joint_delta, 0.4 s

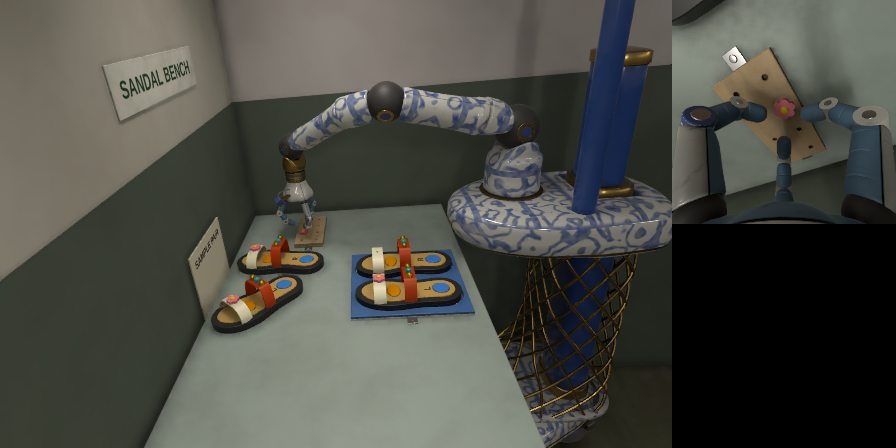R joints -8 69 -39 62 42 62 29, 652 -108 45, 0 0 -100, 50 -87 0, 41, tips 0 -29 132, 25 14 133, -25 14 133. Torso joints 571. Base. Camera 447 1107 638, 7 -89 -44, -100 -4 -9

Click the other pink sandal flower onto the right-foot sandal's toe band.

R508528515490507477497495t500502500i499499500m501499500 B500500500
